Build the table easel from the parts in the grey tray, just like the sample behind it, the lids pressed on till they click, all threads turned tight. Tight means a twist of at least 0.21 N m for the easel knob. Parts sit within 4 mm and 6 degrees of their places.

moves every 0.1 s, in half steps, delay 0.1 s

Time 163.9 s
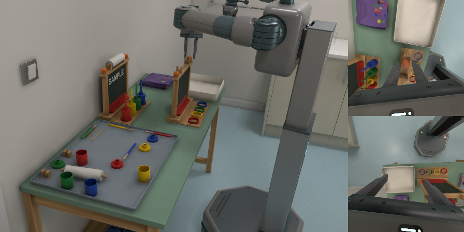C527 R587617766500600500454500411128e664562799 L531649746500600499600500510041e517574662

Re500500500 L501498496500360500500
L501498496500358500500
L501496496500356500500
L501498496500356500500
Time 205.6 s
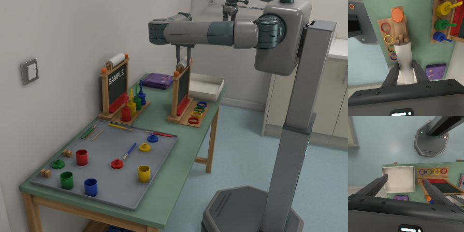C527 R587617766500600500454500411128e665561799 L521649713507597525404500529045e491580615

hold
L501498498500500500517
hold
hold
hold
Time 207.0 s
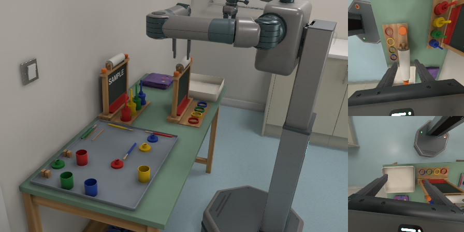C527 R587617766500600500454500411128e665561799 L516636702505597524402500517065e488572604

L427492344491454497500
L427494344492454497500
L427496344492454497500e512494351
L427506344492454499500e520496356
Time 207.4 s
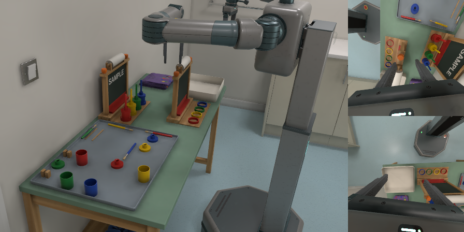C527 R587617766500600500454500411128e665561799 L504635676501598520400503491066e487570579

L427518344492454499500e529500362
L428532346492454499500e535510368
L429544351494454500500e541516375
L430552353494454500500
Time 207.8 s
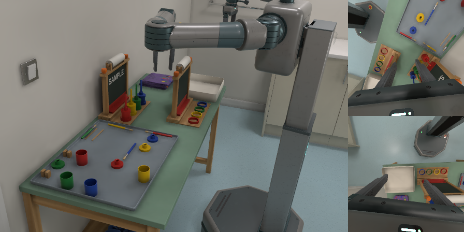C527 R587617766500600500454500411128e665561799 L492637650497599516406503465066e491570554

L430558353495454502500
L430560353495454502500
L432562354495456502500
L433564356497456503500
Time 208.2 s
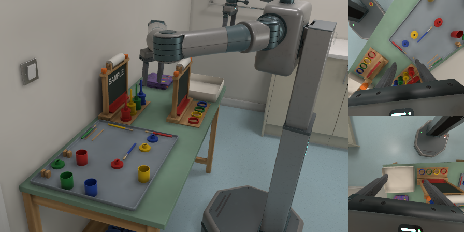C527 R587617766500600500454500411128e665561799 L480647625493599512419501441066e501574533

L431562356496454505500e557512419
L431562356498454506500e553504430
L432562354498454506500
L433562356498454506500
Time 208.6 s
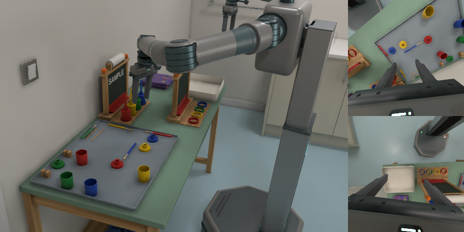C527 R587617766500600500454500411128e665561799 L468658600489599507438499422066e511576519

L433560356498454506500
L431560356500454506500
L431562356500454506500
L431560356500454506500
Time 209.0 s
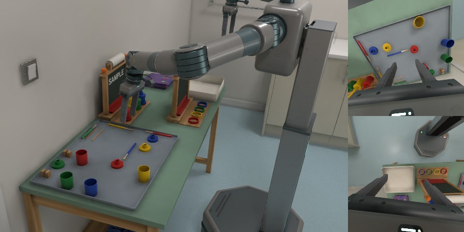C527 R587617766500600500454500411128e665561799 L457669576485599503461497408066e519578510

L432560358499456508500
L433560356501456509500
L433560356501456509500e499510502
L432560358503454510500
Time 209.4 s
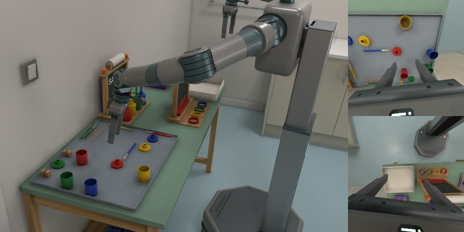C527 R587617766500600501454500411128e665561799 L445679551482598499487497401066e523580507

L432560360502456511500
L436560371502458511500
L445560387501464509500
L461556420502474507500
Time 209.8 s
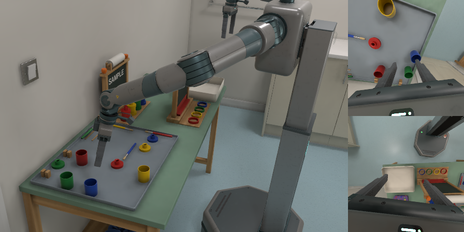C527 R587617766500600501454500411128e665561799 L434690527477597495513498401066e521583509

L478554454
L493540485
L498524499499498502500
hold
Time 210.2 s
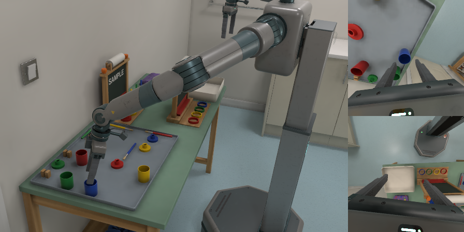C527 R587617765500600501454500411128e665561799 L429700515476597494524500403066e518589513

hold
hold
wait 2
L503496503
L504496506
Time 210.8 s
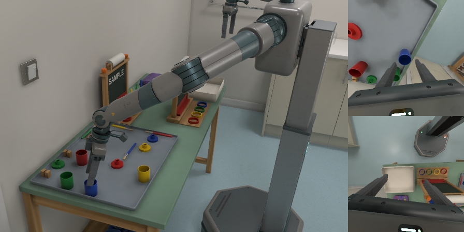C527 R587617766500600501454500411128e665561799 L429701516475597493525500403066e517590514

hold
L503496503
hold
hold
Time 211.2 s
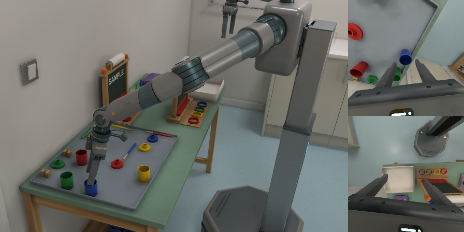C527 R587617766500600501454500411128e665561799 L429701516475597493525500403066e518590514

hold
hold
hold
hold
hold
L503498499
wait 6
L502508501
L502522501
L504542501
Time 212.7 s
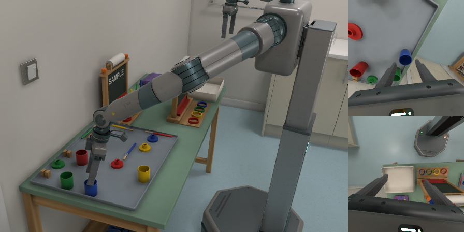C527 R587617766500600501454500411128e665561799 L429702516475597493525500403066e517590514

L504556501e483532530
L504556501
L502544501
L502524501
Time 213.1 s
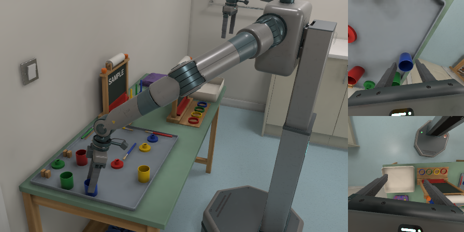C527 R587617766500600501454500411128e665561799 L429711517475597493525500403066e515595518

hold
hold
hold
L502496501500500500497
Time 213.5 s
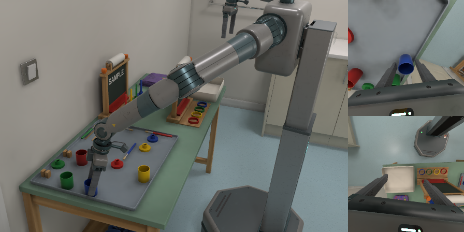C527 R587617766500600501454500411128e665561799 L429713516475597493525500403066e514597519

hold
L502496501500500500497
hold
L502498501499500502497
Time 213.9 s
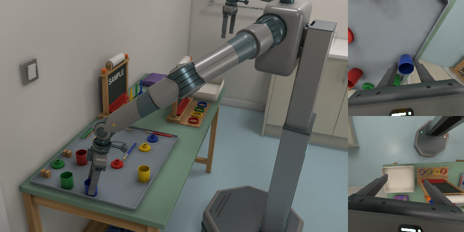C527 R587617766500600501454500411128e665561799 L429713517475597493525500403061e514597519

hold
L502498501500500500497
hold
L502496501500500500497
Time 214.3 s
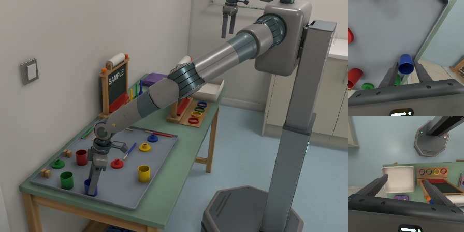C527 R587617766500600501454500411128e665561799 L429713516475597493525500403055e515597519

hold
L503496499500500500497
hold
L502498501500500500497
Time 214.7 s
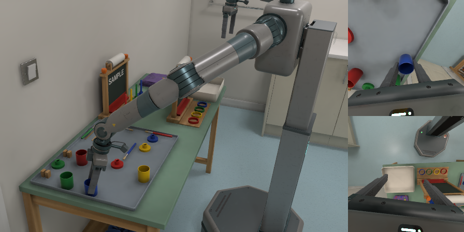C527 R587617766500600501454500411128e665561799 L429713516475597493525500403050e514597519

L502498501
hold
hold
L502480501
L504462501
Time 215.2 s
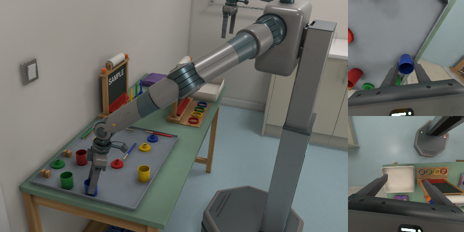C527 R587617766500600501454500411128e665561799 L429713516475597493525500403049e514597519

L509436510500504500500
L523426525501508498500
L544438554499516497500
L569460585498524495500
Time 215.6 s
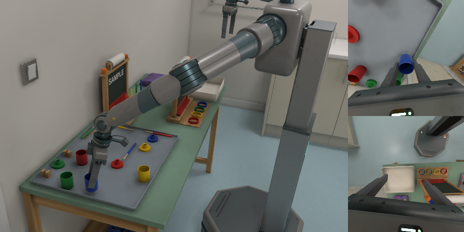C527 R587617766500600501454500411128e665561799 L430705518475597493523499403049e517591515

L589482613498534493500
L600492628498538493500e516480480
L607496634499540491500e508486490
L608496635499540491500e501492498
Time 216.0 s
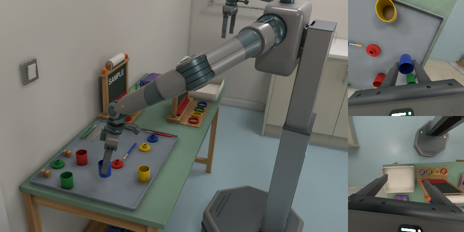C527 R587617766500600501454500411128e665561799 L443700535477597496507497400049e522585509

L608496637499542491500e494500506
L610498638499542491500e486506514
L610498638498542493500e479510522
L608496637500540494500
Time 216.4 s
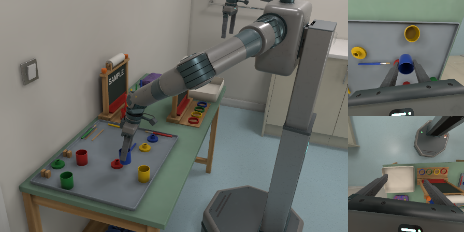C527 R587617766500600501454500411128e665561799 L460700558481598500482496402049e522584508

L608496635500540494500
L608496635502542494500
L608496635502542494500
L608498635502542494500e453532564
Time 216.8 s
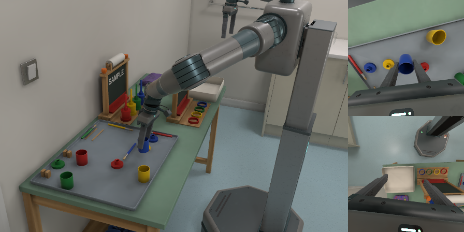C527 R587617766500600501454500411128e665561799 L478700581485599503459497409049e517587513

L608498635502542494500e449536577
L607498634502542494500e447540587
L607496634502540494500e446540595
L609496633501540496500
